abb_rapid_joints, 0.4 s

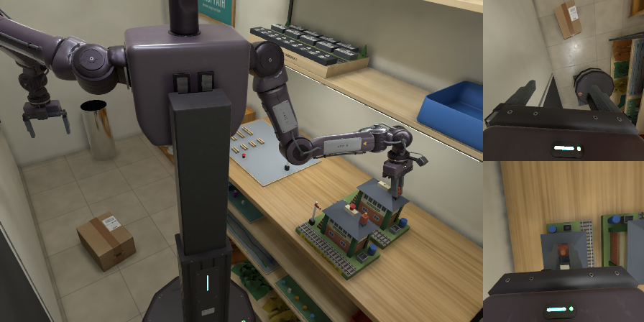R joints -18 17 97 78 17 -89 49, -135 -704 171, -29 -10 -95, -31 95 0, 17. L joints -49 121 12 95 -48 17 118, 436 461 243, 0 0 -100, 0 -100 0, 110. Torso joints 930. Base. Camera -808 142 941, 76 -28 -59, -31 -95 5
T_ROB_R: MoveAbsJ [-18.1,16.9,96.6,77.7,17.5,-88.9,48.8], vmax, fine, tool0;
T_ROB_R: g_MoveTo 17.2;
T_ROB_L: MoveAbsJ [-48.7,121.2,12.5,95.1,-48.1,16.7,118.5], vmax, fine, tool0;
T_ROB_L: g_MoveTo 110.0;
Set_torso [929.6];
Set_base [0.0,0.0,0.0];

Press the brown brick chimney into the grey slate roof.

T_ROB_R: MoveAbsJ [-18.0,16.9,96.7,77.7,17.5,-89.0,48.8], vmax, fine, tool0;
T_ROB_R: g_MoveTo 13.2;
